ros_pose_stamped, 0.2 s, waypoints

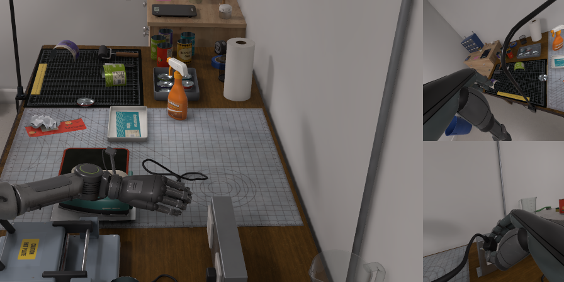R 516 -634 922, 77 -29 -56, 2 -88 48, 28, tips 17 33 147, 25 78 149, 4 79 149, -15 73 145, -33 75 130. L 688 495 1235, 0 0 -100, -100 0 0, 114, tips 18 13 147, 25 -124 148, 5 -124 149, -15 -125 145, -33 -123 122. Camera -563 -1575 1892, 69 54 -49, 64 -77 5
right_pose: {position: {x: 0.5159, y: -0.6341, z: 0.9216}, orientation: {x: 0.877, y: 0.112, z: 0.412, w: 0.219}}
right_gripper: {position: 0.0281}
right_thumb: {thumb_x: 0.0174, thumb_y: 0.0328, thumb_z: 0.1475}
right_index: {index_x: 0.0247, index_y: 0.0783, index_z: 0.1493}
right_middle: {middle_x: 0.0043, middle_y: 0.0790, middle_z: 0.1493}
right_ring: {ring_x: -0.0146, ring_y: 0.0729, ring_z: 0.1448}
right_little: {little_x: -0.0330, little_y: 0.0753, little_z: 0.1299}
left_pose: {position: {x: 0.6885, y: 0.4954, z: 1.2352}, orientation: {x: 0.707, y: -0.707, z: -0.001, w: 0.001}}
left_gripper: {position: 0.1142}
left_thumb: {thumb_x: 0.0179, thumb_y: 0.0126, thumb_z: 0.1470}
left_index: {index_x: 0.0251, index_y: -0.1241, index_z: 0.1484}
left_middle: {middle_x: 0.0048, middle_y: -0.1245, middle_z: 0.1491}
left_ring: {ring_x: -0.0149, ring_y: -0.1253, ring_z: 0.1446}
left_little: {little_x: -0.0334, little_y: -0.1229, little_z: 0.1224}

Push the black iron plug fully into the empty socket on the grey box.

right_pose: {position: {x: 0.5052, y: -0.6483, z: 0.9004}, orientation: {x: 0.877, y: -0.053, z: 0.440, w: 0.188}}
right_gripper: {position: 0.0133}
right_thumb: {thumb_x: 0.0211, thumb_y: 0.0628, thumb_z: 0.1371}
right_index: {index_x: 0.0241, index_y: 0.0603, index_z: 0.1433}
right_middle: {middle_x: 0.0049, middle_y: 0.0696, middle_z: 0.1460}
right_ring: {ring_x: -0.0147, ring_y: 0.0735, ring_z: 0.1448}
right_little: {little_x: -0.0329, little_y: 0.0753, little_z: 0.1299}
left_pose: {position: {x: 0.6885, y: 0.4953, z: 1.2353}, orientation: {x: 0.707, y: -0.707, z: -0.001, w: 0.000}}
